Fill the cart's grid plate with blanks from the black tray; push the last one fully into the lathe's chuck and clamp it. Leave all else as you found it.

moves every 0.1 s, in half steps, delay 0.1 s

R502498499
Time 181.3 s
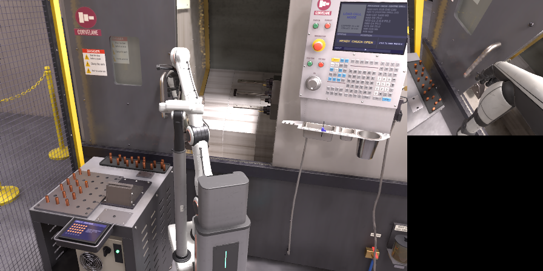C524 R458635688500600501473499596136t521485675i530648677m506649678r482650673l460647646e495655604

hold
Ri501500500m501500500r500485502l500497502
Ri503500500m502500500r501441491l502469509
Ri503500500m503500500r502416458l509424494
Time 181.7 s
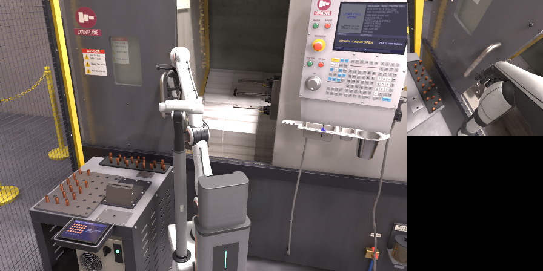C524 R457634688500600501473499596136t521485675i531648677m506649678r482639674l460644647e495656604

Rr503430425l510414454
Rr502470440l506446436
Rr501494471l501487452
Ri501500500r501500495l499502479
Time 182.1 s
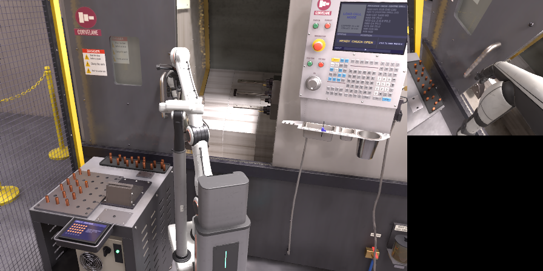C524 R458634688500600501473499596136t521484675i533648677m509649678r485557602l469553598e495656604

Ri501498501r501500493l501502491
R499508498500498500500t500506501i500491501m500494500l501500495
R493522498500496500500t500511502i500486501m500488500l501500498
R486538495501492502500t500512501i500488500m500488500
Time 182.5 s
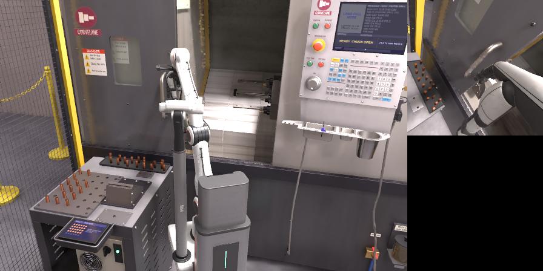C524 R457636688500600500472500596134t521488676i533641679m509646678r486557595l470556585e496655603

R478552494501490502500t500513500i500490499m500488500
R474564492504488502500t500510500i500489500m500488500
R467580492504486502500t500511500i500488500m500488500
R464590492502484503500t500512500i500487500m500488500
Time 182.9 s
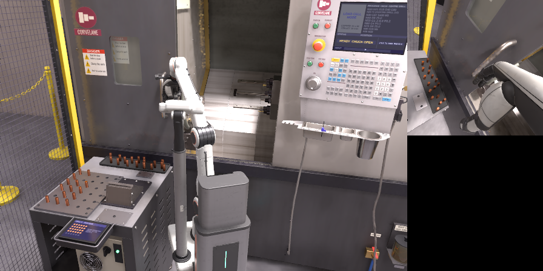C524 R452649687500600501464499593103t521503677i533626678m509629678r486557594l470555585e502651588

R465590494502484503500t500510500i500488500m500488500
R470576493502486503500t500510500i500488500m500488500
R478556494502488503500t500509500i500488500m500488500
R485540496502492503500t500510500i500488500m500488500
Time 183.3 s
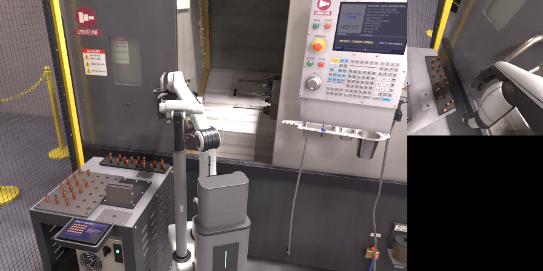C524 R444667686499600501454498589074t522517677i533610678m509613678r486557594l470555585e507650577

R493518498t500510500i500488500m500488500
Rt500510500i500488500m500488500
Rt500510500i500488500m500488500
R503500500500500500500t500511500i500494500m500488500
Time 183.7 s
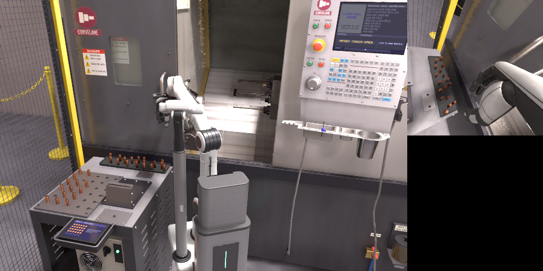C524 R442670686498600502452497587046t521529677i534594678m509598678r486557594l470555585e508650575

Rt500511500i500494500m500495500
R502494499t500512500m500495500
R502482499t500502499m500498499e500484500
R502466499t500505498i500496499m500493499r500500497l500500498e500466500
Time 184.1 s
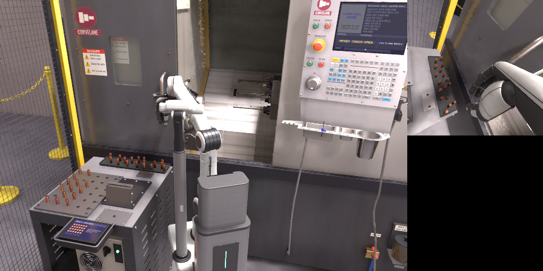C524 R442670686498600502452497587024t522543677i534587678m509589678r486557594l470555585e508650575

R502452499t500504500i500499500m500498500r499500500l501500500e498458501
R502448499t500506499i500498499m500499499r500500499l500500499e498458504
R502452499t501509498i499496499m500498499r500501497l500501497e500458503
R502456499t500500501i500501500m500501500r500500501l500500501e500458500
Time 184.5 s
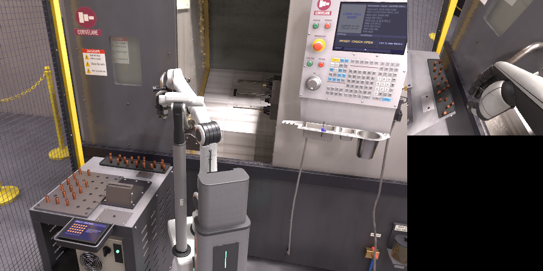C524 R442659686498600502452497587016t522548676i534584677m509585677r486557593l470556584e508642576

R502458499t500500501i500501500m500499500r500500501l501500501e500458500
R503466500t500503500i500499500m500498500r500501498l501500499e502460496
R503482500t499498500i500502501m500501501r500500501l500500501e504470495
hold
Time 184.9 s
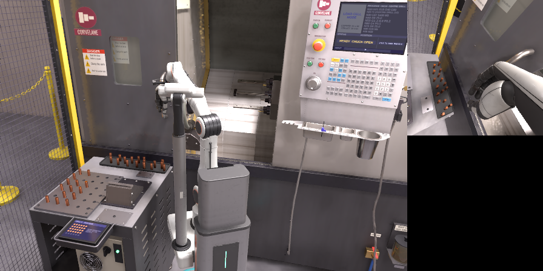C524 R443652686498600502452497587011t522551676i533583677m509583677r486558591l470556582e508633576

R502500499t499496501
hold
hold
hold
B503498505
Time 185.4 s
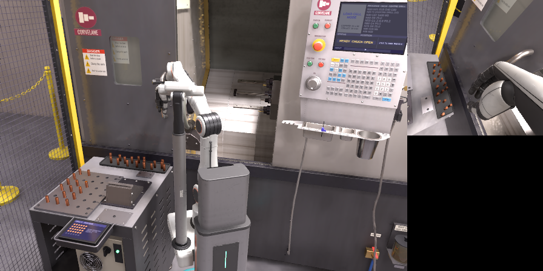C524 R442652686498600502452497587018t521547677i533586678m509586678r486557594l469556585e508631575

B509494517
B517489532
B524484547
B530481558
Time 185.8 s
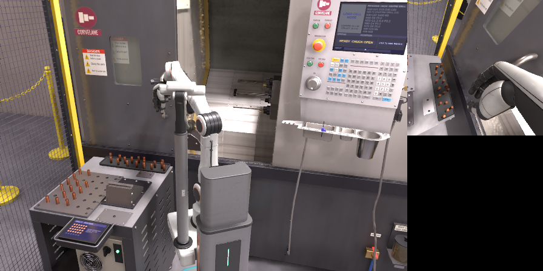C524 R438651686498600502447497585018t521547677i533586678m509586678r486557594l469556585e509631579

B535479566
B537478571
B536478569
B534479566
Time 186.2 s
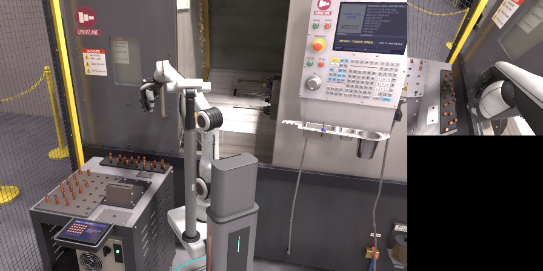C524 R419652687497600501432497573018t521547677i533586678m509586678r486557594l469556585e509631595

B531480560
B525484548
B518489535
B510494521
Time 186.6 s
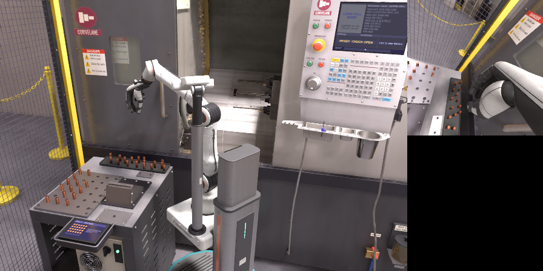C524 R402652684497600501420497560018t521547677i533586678m509586678r486557594l469556585e507631609

hold
hold
hold
hold
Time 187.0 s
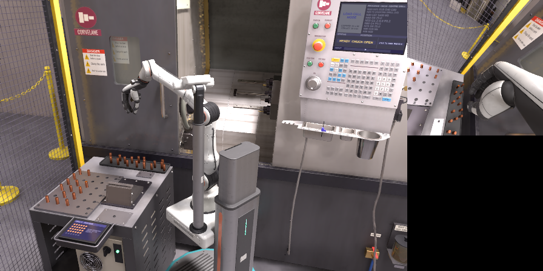C524 R399651682497600501418497557018t521547677i533586678m509586678r486557594l469556585e506631612

R495510506500498500500
R485524514500494500500
R475542524501490502500
R467558532501486502500
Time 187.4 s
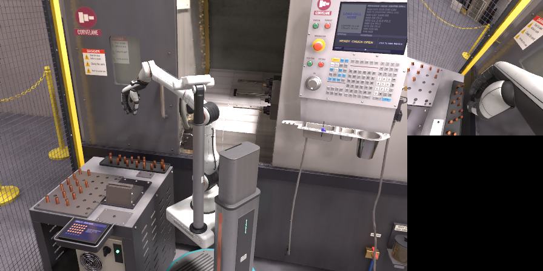C524 R397654683497600501417497555018t521547677i533586678m509586678r486557594l469556585e505631612

R459570538500484503500
R452578543500482503500
R451580544501482504500
R452578543501482504500
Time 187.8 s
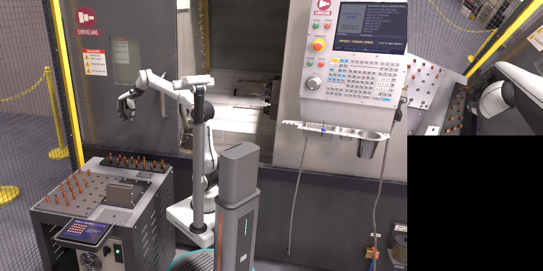C524 R388669692497600501411497545018t521547677i533586678m509586678r486557594l469556585e499632618

R452580543502482503500
R452580546504482505500
R451580544502482506500
R451580544501482504500
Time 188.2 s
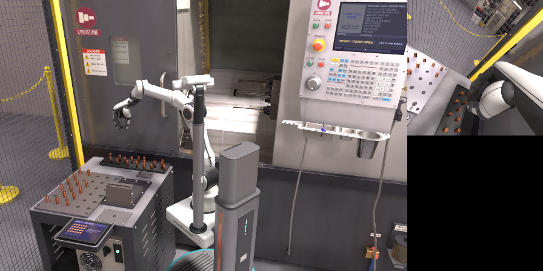C524 R377686701496600501405496532018t521547677i533586678m509586678r486557594l469556585e489634627

R451578544501482504500
R452578543502482506500
R452578543502482506500
R452576543502482506500
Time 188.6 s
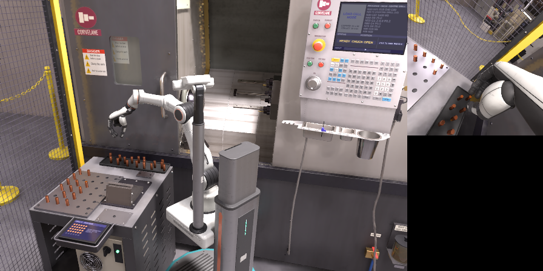C524 R365704711494600500402494518018t521547677i533586678m509586678r486557594l469556585e477640639

R449578546501482504500
R448576547501484504500
R449568546504484505500
R456554541504486505500
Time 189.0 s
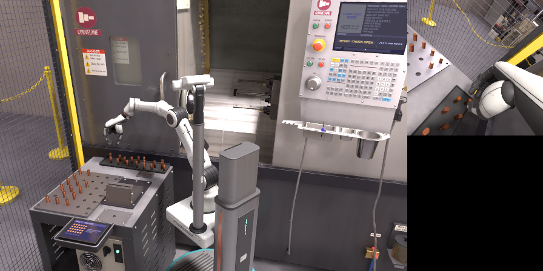C524 R354721721493600500400493505018t521547677i533586678m509586678r486557594l469556585e465652652

R466538531501490504500
R476524521501494504500
R488510511
hold
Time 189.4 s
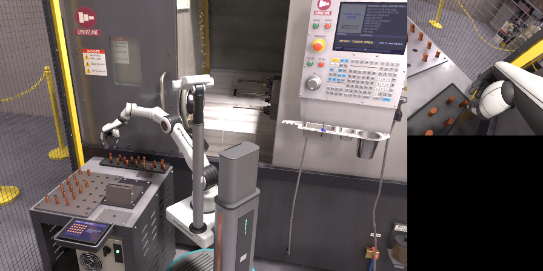C524 R346731728492600500400492496018t521547677i533586678m509586678r486557594l469556585e457665661

hold
R502498499
hold
hold
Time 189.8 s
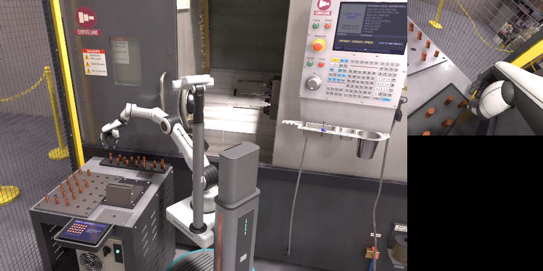C524 R345731728491600500400491496018t521547677i533586678m509586678r486557594l469556585e457665661

R502496499
R502494499
hold
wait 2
R503512498
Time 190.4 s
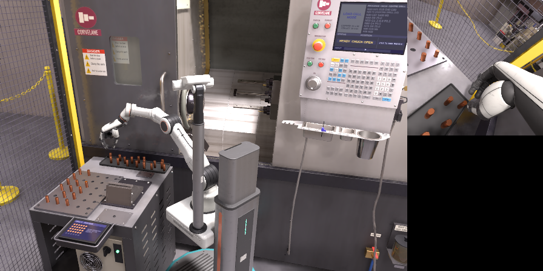C524 R345731728491600500400491496018t521547677i533586678m509586678r486557594l469556585e457665661

R505528496
R506542495
R506544495501500502500
R505540496
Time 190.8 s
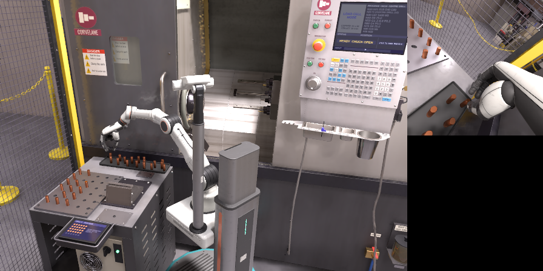C524 R346736728491600500400491496018t521547677i533586678m509586678r486557594l469556585e457665661

R502530499t500504500i500496500m500497500
R502518499t500506500i500494500m500495500
R502508499i500494500m500495500
Rt500505500i500493500m500495500
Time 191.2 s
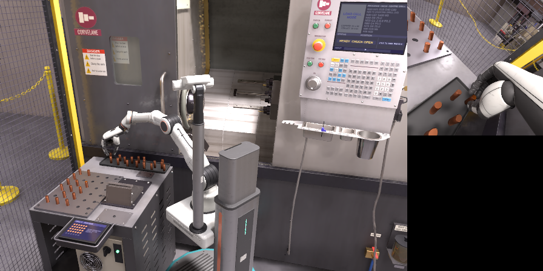C524 R346744727490600501401490496012t521550677i533583679m509583678r486557594l469556585e457665661

Rt500501499i500498499m500499499
Rt501506498i499497498m500497498r500500498l501500499
Rt501512496i499495497m500495497r500500496l501501496
Rt502516495i499493498m500494497r500500496
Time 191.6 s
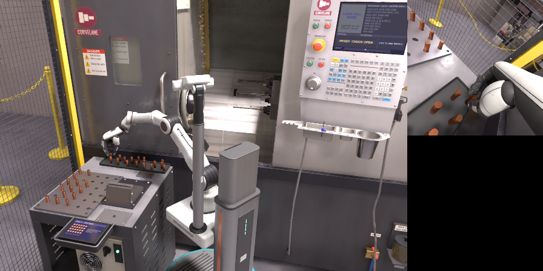C524 R346744727490600501401490496007t521552677i534579678m509581678r486557594l470556585e457665661

Rr500500496l501501496
R502482499i498493498m500493498r500500496l501501497
R502462499t501513496m500493497r500500496l501501497
R500438493r500501496l500501497
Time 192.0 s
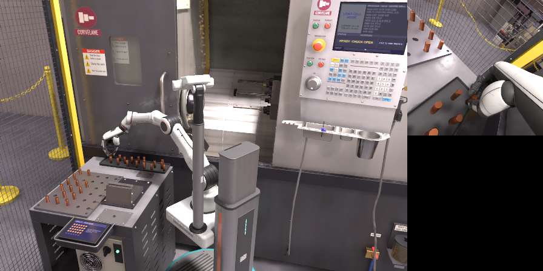C524 R346743727490600501401490496005t522554676i534579678m509581678r486557588l470557579e457665661

R495428484r500501496l500500497
R487438462500498497500r499501496l500501497
R478462441
R466480418500498497500r499501497l500501497
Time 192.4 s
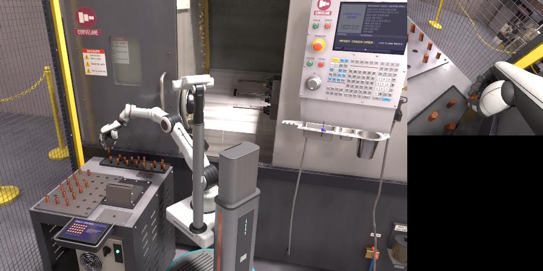C524 R344730723491600501401491496005t521553676i534579678m509580677r486558583l470558575e457662658

R461492404501498494500
R458498401501498494500r500502498l500501498
R458498401500498497500
R460498400500496497500
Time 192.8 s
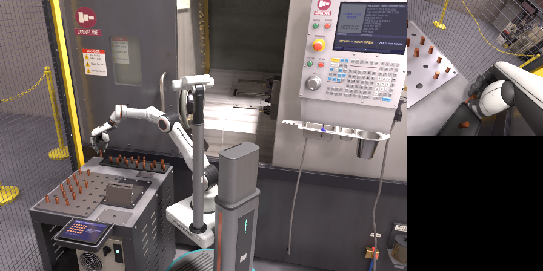C524 R335728704494600501400494495005t521553676i534579678m509580677r486559580l469559573e455657649

R459498398499496496500r499502499
R459498403499498496500
R459498403500498497500
R459498398500498497500
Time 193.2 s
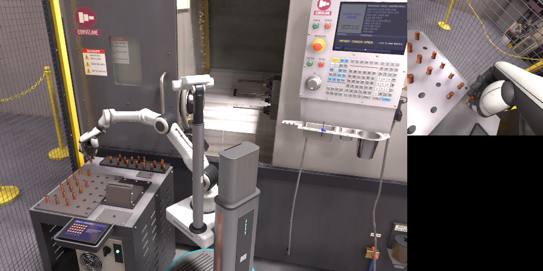C524 R326729682498600501400498493005t521553676i534579678m509580677r485561579l469560572e452656641

R457496397500498497500
R459496398500498497500
R460498400500496497500
R460498400500496497500
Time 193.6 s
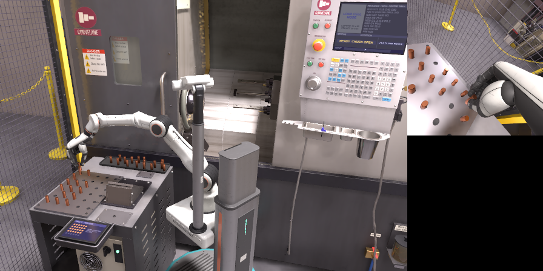C524 R317729660501600502400501491005t521553676i534579678m509580677r485561579l469560572e446658633

R459498398500498497500
R458498401500498497500
R459498403500498497500
R459498403500498497500
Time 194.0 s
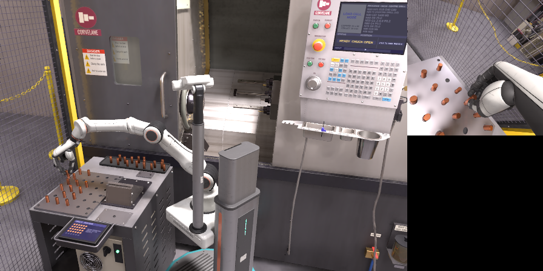C524 R307729638504600502401504489005t521553676i534579678m509580677r485561579l469560572e439663625

R462504406500498497500
R470520427499498498500
R481536452
R491540474
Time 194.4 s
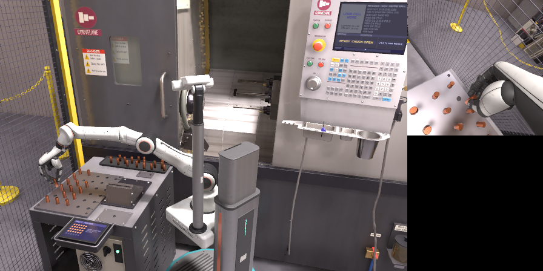C524 R299731619507600503401507488005t521554676i534579678m509580677r485561579l469560572e430675618

R497534490
R502518499
R503504500500500500500
hold
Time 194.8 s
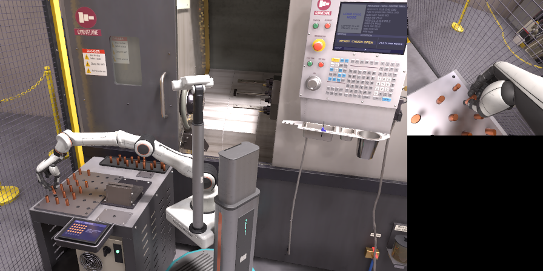C524 R297739615507600502401507488005t521554676i534579678m509580677r485561579l469560572e429676617

hold
hold
hold
R506496501
hold
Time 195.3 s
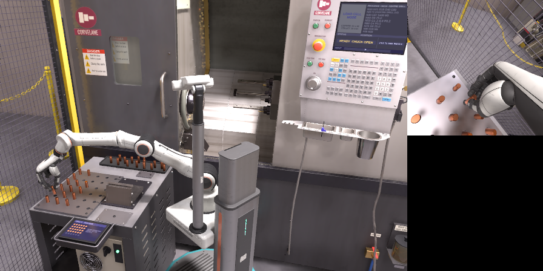C524 R297739615507600502401508488005t521554676i534579678m509580677r485561579l469560572e428677617

hold
hold
R503504498
R503512498497500500500
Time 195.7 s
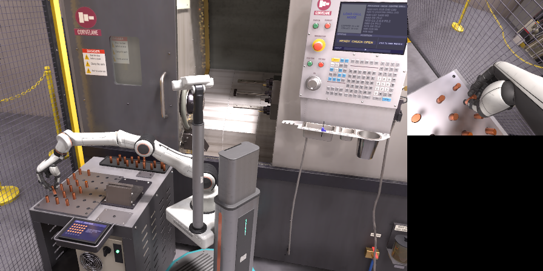C524 R298739615507600502401507488005t521554676i534579678m509580677r485561579l469560572e429676617

R502512499
R501508502
R500504500
R498504501501500502500
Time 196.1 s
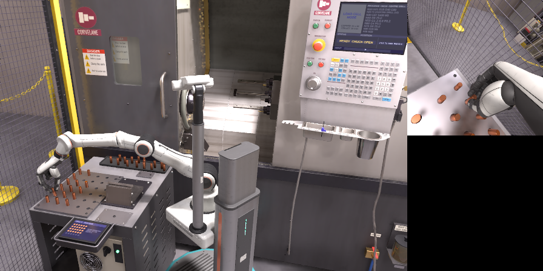C524 R297742615508600501401508488005t521554676i534579678m509580677r485561579l469560572e428677617

R503506500500500507500
R513506500499500516500
R518506501497500522500
R518506501496500525500
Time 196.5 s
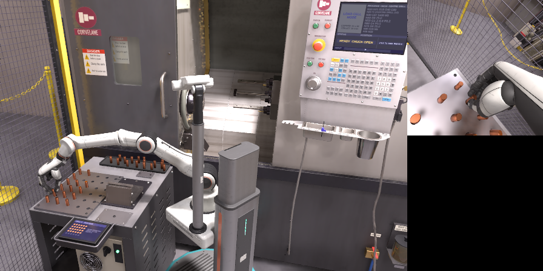C524 R298744615500600501401500487005t521554676i534579678m509580677r485561579l469560572e432672617

R514506502498500517500
hold
hold
R503498500
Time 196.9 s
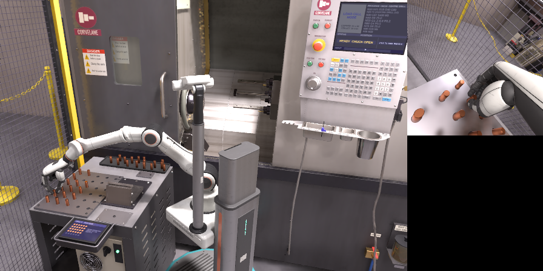C524 R299745615490600499401490487005t521554676i534579678m509580677r485561579l469560572e438662617

Rt502510497i499495498m499495498
R503500500t500503499i500498499m500498499
Rt500499500i500501500m500501500
Rt500499500i500501500
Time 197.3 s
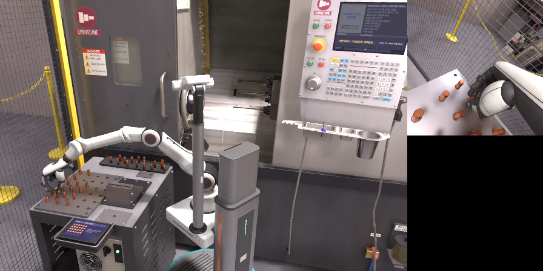C524 R299745615491600499401491487006t521553676i534579678m509581678r485561579l469560572e438663617

R504498499t500498500i499502500m500502500
R504484499t500498500i500502500m500503500
R503466500t500495500i500506500m500505500r500499502l500499502
R505446506l500500504
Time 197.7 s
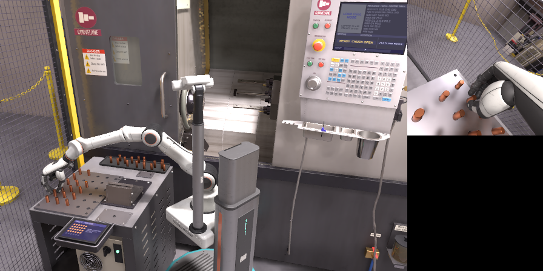C524 R299743615491600499401491487011t521550676i534582678m509584678r485561579l469560572e439662617

R509438516i500503500r500497508l500498505
R519448536m500500501r500498505l502497508
R531470554499502498500m500499500r501496506l501498505
R541486574r501498505l500500504
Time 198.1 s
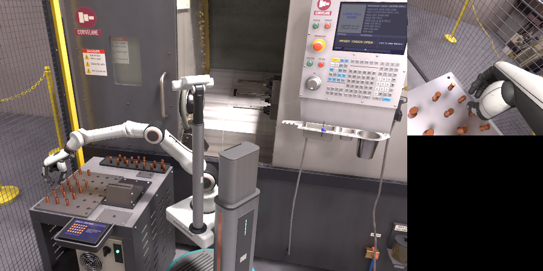C524 R302733621490600500401490488018t521547676i534586678m509587678r485558587l469557580e442659618

R546494588500502500500l500500502
R549498596r500500503l501500502
R549498596500502500500r500501502
R551498597r500501502l501499501
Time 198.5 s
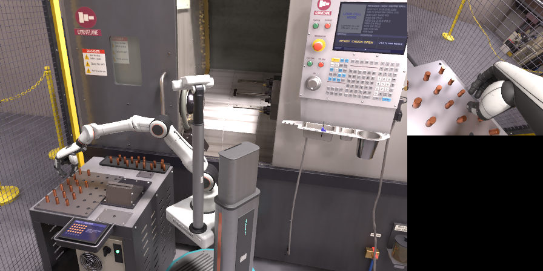C524 R311732640490599499401490489018t521547676i534586678m509586678r486556591l469557583e448654625

R551498594500502497500l500499501
R551498594500504497500r499501501l500499501
R551498594
R550496593
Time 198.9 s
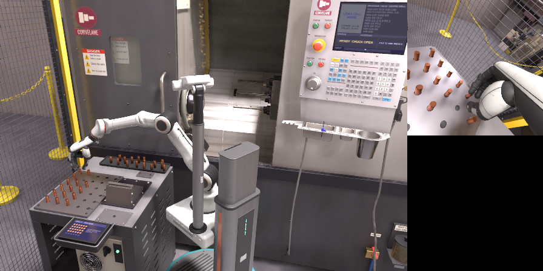C524 R322732661490600500401490491018t521547676i534586678m509586678r486557593l469556584e454651631

R549496596502502499500
R549498596
R548500594500504500500
R548500594
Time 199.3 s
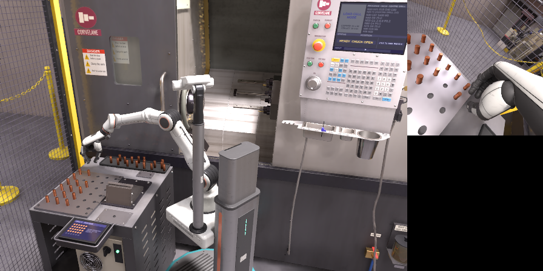C524 R332732682490600500401490493018t521547676i534586678m509586678r486557593l469556584e458650638

R551498594
R550496593502502499500
R548496591502504499500
R542500583
